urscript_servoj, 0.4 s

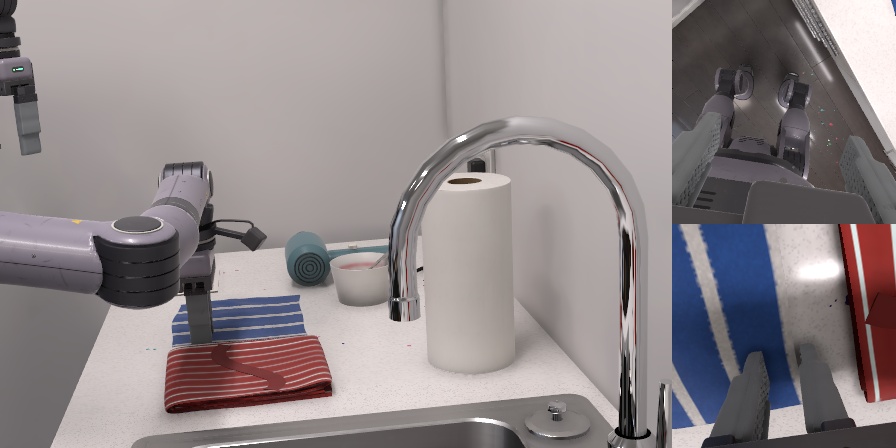R joints 72 65 -70 108 84 -94 -92, 423 -332 17, 3 2 -100, -73 -69 -4, 26. L joints 133 -2 -93 75 133 -97 79, 338 -54 281, 0 0 -100, 0 -100 0, 94. Torso joints 368. Camera -432 -1323 465, 74 63 -23, 64 -77 -7
servoj([1.2582, 1.1266, -1.2261, 1.8801, 1.4615, -1.6327, -1.6010]) # right
rq_move(185) # right
servoj([2.3273, -0.0297, -1.6203, 1.3123, 2.3224, -1.6906, 1.3716]) # left
rq_move(0) # left
set_torso([0.368])

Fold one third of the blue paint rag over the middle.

servoj([1.2445, 1.1265, -1.2314, 1.8786, 1.4492, -1.6172, -1.6016]) # right
rq_move(255) # right
servoj([2.3265, -0.0312, -1.6207, 1.3092, 2.3222, -1.6917, 1.3702]) # left
